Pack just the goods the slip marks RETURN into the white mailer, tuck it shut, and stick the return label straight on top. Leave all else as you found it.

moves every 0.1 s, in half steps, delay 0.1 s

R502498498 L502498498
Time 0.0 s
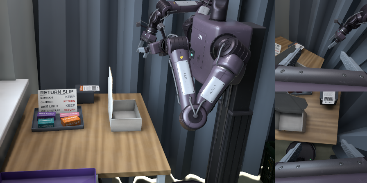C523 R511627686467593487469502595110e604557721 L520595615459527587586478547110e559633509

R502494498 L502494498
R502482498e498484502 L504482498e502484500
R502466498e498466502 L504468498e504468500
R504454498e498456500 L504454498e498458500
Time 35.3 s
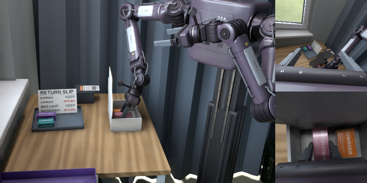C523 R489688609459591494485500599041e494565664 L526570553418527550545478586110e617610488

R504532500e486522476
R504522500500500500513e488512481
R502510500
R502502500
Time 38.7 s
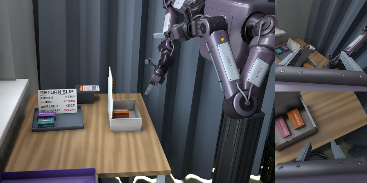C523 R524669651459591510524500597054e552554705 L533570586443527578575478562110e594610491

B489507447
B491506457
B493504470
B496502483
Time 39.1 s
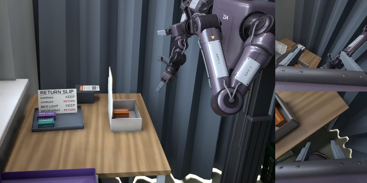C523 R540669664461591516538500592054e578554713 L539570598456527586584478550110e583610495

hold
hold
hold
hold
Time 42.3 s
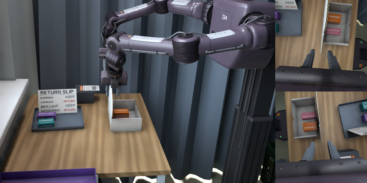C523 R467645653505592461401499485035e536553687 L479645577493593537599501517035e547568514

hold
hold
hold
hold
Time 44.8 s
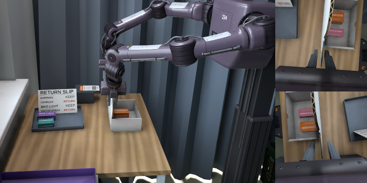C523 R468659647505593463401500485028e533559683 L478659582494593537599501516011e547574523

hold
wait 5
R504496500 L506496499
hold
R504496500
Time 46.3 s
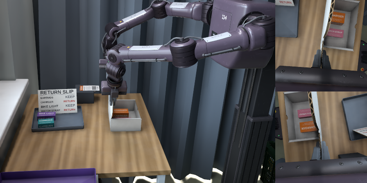C523 R469659647503593463400499491002e535559685 L479659582491593536597500522002e547575521

R516496498500546500500 L516498502502456502500
R517496496500552500500 L516496504502448502500
R517498496498556500500 L515498508502442500500
R519500496498560500500 L513498509502440500500
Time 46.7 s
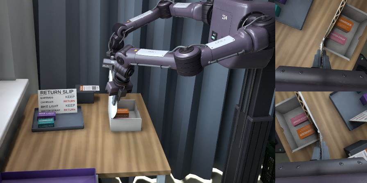C523 R471659647489593464404499527002e543561694 L482659583479593531583501555002e551580513

R517498494498560500500 L513498509502440500500
R517498490498558502500 L513498509502442502500
R517500490500560504500 L515500510502442504500
R519502488497560506500 L517502512501440506500e509530529
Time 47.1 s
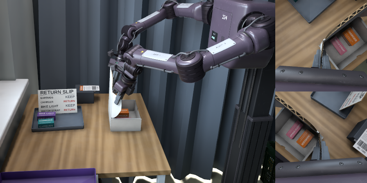C523 R475659645473592472426498567002e551562701 L484659586466592519551501586002e553585512

R521504490495558508500 L517504514501442510500
R525506491495556512500 L519506514503444512500
R527508491492554515500 L523508514502444516500
R533518491488548523500 L531516515503452526500
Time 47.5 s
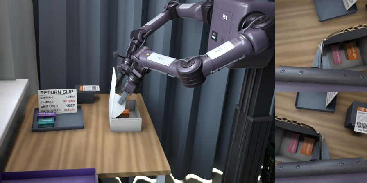C523 R479660643456588485462497593002e555563703 L487660589453588502508502600002e555592518

R539528492487538531500 L537526514502462534500
R539534496487522531500 L535532510500478534500
R534540500491506529500 L531536507499492530500
R528542503495500528500 L528540505497498528500
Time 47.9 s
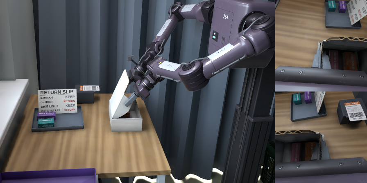C523 R486664642431572490486501599002e561566706 L494664592432572489483499599003e558596520

R524542503495498524500e482536482 L522538502495502526500
R518534502498498518523 L516532500496502518500
L506518499497502506500
R504512500
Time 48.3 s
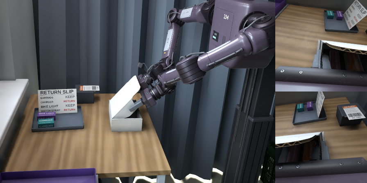C523 R491670643419557488487502599002e559574703 L499671593419557487483498599003e554592525

hold
hold
R498502496500498498500
L500506498
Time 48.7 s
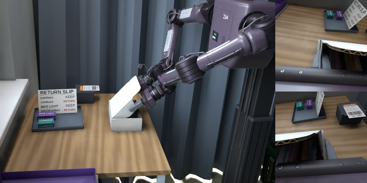C523 R491671643420558488486501599025e559574703 L499670593419557487483498599002e554592525

hold
hold
R502498498
L500506496500500496500
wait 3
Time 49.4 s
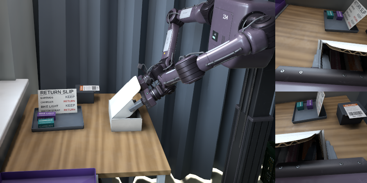C523 R491671643420559488486501599025e559574703 L499671593419557487483498599002e554592525

hold
R500500498
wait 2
R526480505
R551460511500502500500
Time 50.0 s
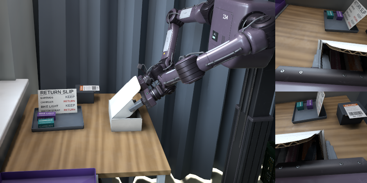C523 R491671643420558488486501599025e559574703 L499671593419557487483498599002e554592525

R554452522499510494500
R541454529497520488500
R515466530496528481500
R493480529496534477500
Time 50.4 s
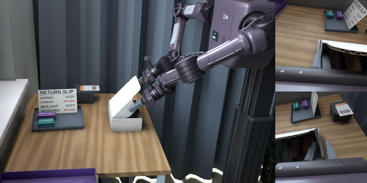C523 R501661649423564495497504600025e567567709 L499671593419557487483498599002e554592525

R483484528496534477500
R485484529496532479500
R489486527496532479500
R491486525496532477500
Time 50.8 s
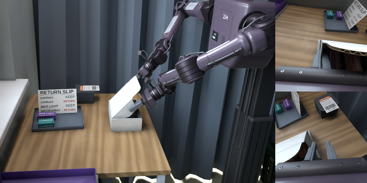C523 R497658655435575511522505597025e570561711 L499671593419557487483498599002e554592525

R488484521496532477500
R486480519497532476540
R479474488498522480540
R470468439501504486540
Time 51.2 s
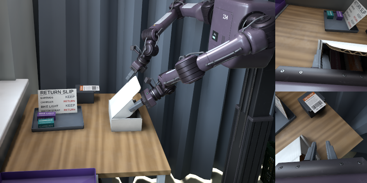C523 R494654659452585521545503589025e562563707 L499671593419557487483498599002e554592525

R468470404503488492540e412510438
R467474392502478498540e426508442
R465492396500470498540e444512444
R460516401501464492540
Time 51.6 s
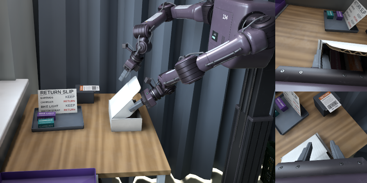C523 R486648639454587517535501594057e545565695 L499671593419557487483498599002e554592525

R455544417499460486500
R453568435498460482500
R455582451498460480500
R456588457498460478500
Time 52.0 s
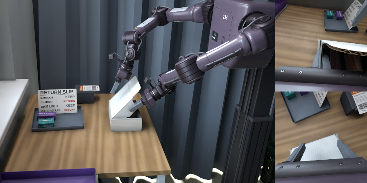C523 R475660622461592504506498600089e535570684 L499671593419557487483498599002e554592525

R465590466498468482500
R480588480497480490500
R495576493
R504556500500498500500 L500506498500500496524
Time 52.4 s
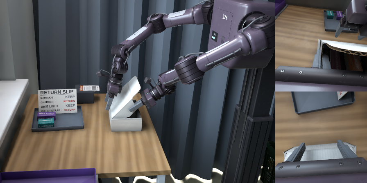C523 R468679616473596496485500599089e530577671 L499671593419557487483498599002e554592525

R506530501
R504510500
hold
L500500498
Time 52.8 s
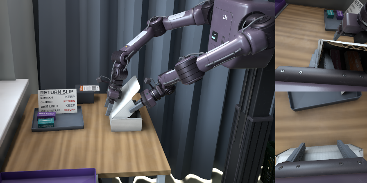C523 R469685616473596496485500599089e530581669 L499671593420558487483498598021e554592525

R504500500
hold
L516490500
L536476502
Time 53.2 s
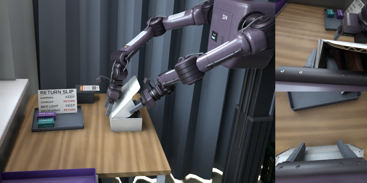C523 R469685616473596496485500599089e530581669 L499671593420559487483498598026e554592525

L554460506500504500500
L565448511498510498500
L567442517498518496500
L564440525499526494474
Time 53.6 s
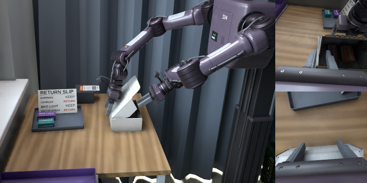C523 R469685616473596496485500599089e530581669 L511662595420560492489499599026e556594520

R502502500 L553444536499530492500
R500506500 L541452549499530490500
R500510498 L519462564497528488500
R500512498 L498474580497526486500
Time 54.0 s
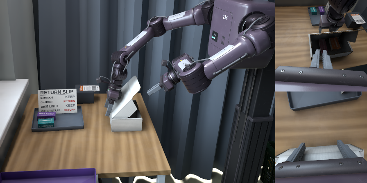C523 R469686616473596496485500599089e530581668 L521650604425565509511500599001e558596515

R500512500 L488482577497522486500
R502512500 L489488563497518488500
R502512500 L494492540499512494500
R502512498 L501494514
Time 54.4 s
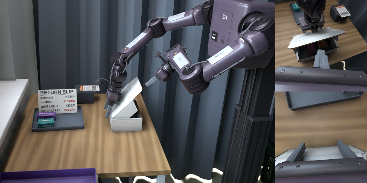C523 R468688616473596496485500599089e530582667 L519647621434573518527500596000e560600526

R502510498 L502496500
hold
hold
hold
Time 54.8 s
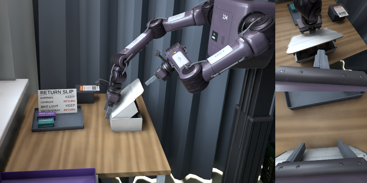C523 R468689616474596496485500599089e530583666 L519646621434573519528500596000e560600526

hold
hold
L498500498
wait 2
L500498500
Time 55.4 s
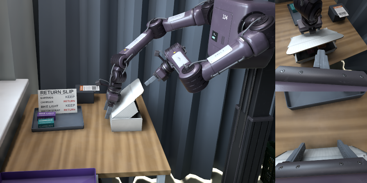C523 R468689616474596496485500599089e530583666 L518647621434573519528500596000e559600526

L490498497
R504502498 L480498496
L475498493
L476500495
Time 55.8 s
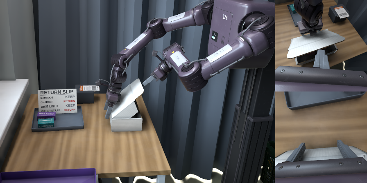C523 R468689616474596496485500599089e530583666 L515647621434573519527500596000e558598526

L494508497
L510520499
R504502498 L514528499
R502502500 L512528499500500500500
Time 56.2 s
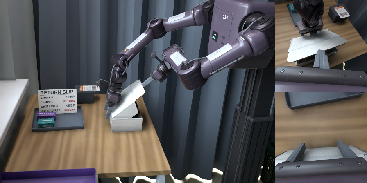C523 R468690616473596496485500599090e530583666 L515649621434573519528500596000e557597526

L512532499
R502504500 L510538499
R502506498 L506544497
L502548496
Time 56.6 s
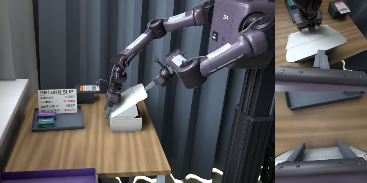C523 R468690616472596496485500599090e530583666 L518655622434573519528500596000e557596526

R506508499 L492552495
R508510499 L481550492
R512514499 L469546489498498498500
R512514499 L463536484496498496500
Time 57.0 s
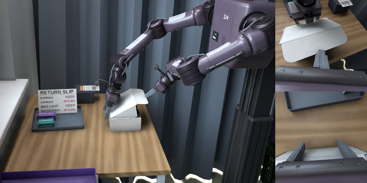C523 R467690616472596496485500599089e530583665 L518665622435573520528499596000e556595528

R508514501 L463520484497500494500
R508514501 L463506484497500492500
R506516501 L461500488497500490500
R504522500 L461500488495498489500
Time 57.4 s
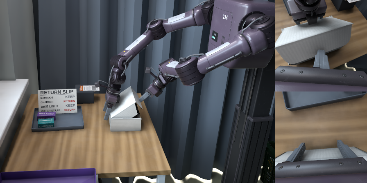C523 R467691616473596496485500599089e530584664 L511669620440578518529500596000e555594529

R502526500 L475510491497498492500
R502532500 L488522495498498496500
R500534500 L498526496
R500532500 L502524496
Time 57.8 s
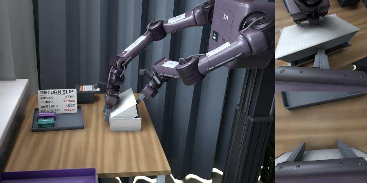C523 R466693616475597496485500599089e529585662 L508673619445582517528499596000e556595531

R498528500499500512500 L504524498
R496526500499500514500 L508522499
R496522500499498514500 L516512500
R496518500498498516500 L524500501
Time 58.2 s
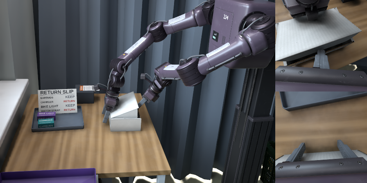C523 R465695616472596495485501599089e530586661 L510678619445582516528500596000e557596532

R494516501500500520500 L530490501
R492508501497500524500 L536486502
R492500499497498528500e510500523 L537478488
R492496499497498528500 L533472471
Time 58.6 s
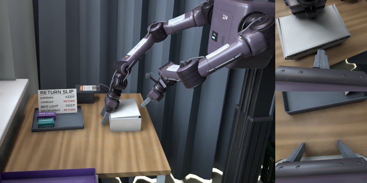C523 R463696615461592494485501599089e531587665 L516676619444582516528500596000e558598531

R494498499497500524500 L524474462
R494500499498500522500 L518478464
L510488477
R502504500499498508500
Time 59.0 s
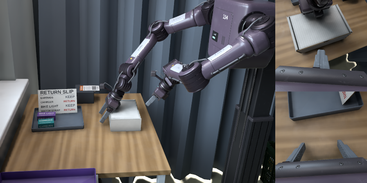C523 R461694615448585492485500599089e533587668 L521671612444581516528500596000e558598522

hold
hold
hold
hold
R518482504 L485496494500512500500
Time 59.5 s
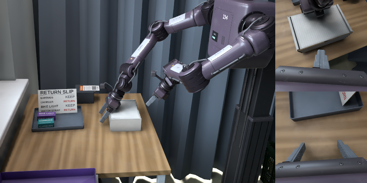C523 R461694615448585492485500599089e533587669 L521671612444581516528500596000e559598521

R534454506 L463492486502526500500
R541426508497502506500 L446488478502536502500
R541414512494504503460 L436484475502544504500
R515422532484514500460 L429482472504552504500
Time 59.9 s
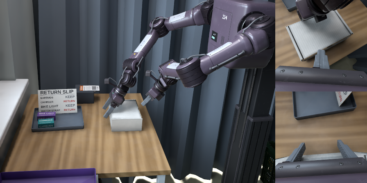C523 R468683617446584491486501599089e537579681 L512670609448581528548500588000e553586513

R484440553474524497460 L423482470504554502500
R465454565466530496500 L425482470504552502500
R460464572462534498500 L434484473504548504500
R466476573459534504460 L448486478504538504500
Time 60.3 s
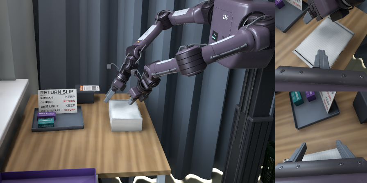C523 R464671629445582484505522597068e545574693 L495666603462579548578500562000e551575508

R476486570459532510465 L465490484502528502500
R489494569458532514500 L485494490502516500500
R495502568458532518500 L498496496
R497508566458532520500
